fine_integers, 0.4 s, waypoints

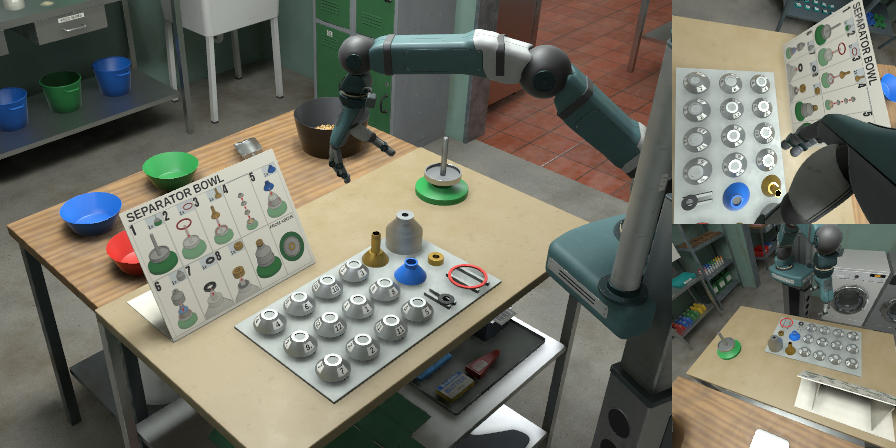R 410 472 349, -25 -51 -83, 38 73 -56, 96, tips 15 -9 124, 24 101 125, 6 103 125. Base. Camera -883 1121 1158, 76 -34 -55, -41 -91 0
41024,47204,34945,-6795,-28022,8687,9600,1516,-944,12377,2393,10113,12523,612,10322,12534,0,0,0

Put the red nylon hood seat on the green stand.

40493,42212,28853,-9484,-27668,6545,5777,1530,1202,12442,2392,8010,12561,609,8270,12533,24,0,2
